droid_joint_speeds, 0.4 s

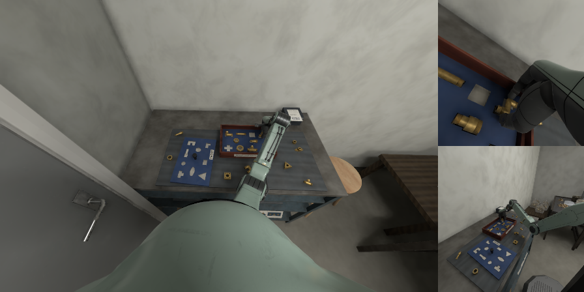R joints 30 36 78 13 -77 -19, 727 -299 854, 3 1 -100, 98 -17 3, 22, tips 19 26 149, 20 81 150, 8 54 76, -14 52 67. Torso joints 572. Base. Camera 105 -2 1544, 60 -2 -80, -3 -100 0

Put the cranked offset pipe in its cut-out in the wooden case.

[0.00, 0.00, 0.00, 0.00, 0.01, 0.00, 0.79, -0.002, -0.030, 0.005, -0.004, 0.032, 0.006, 0.000, 0.000, 0.000, 0.000, 0.000, 0.000, 0.000, 0.000, 0.000, 0.000]
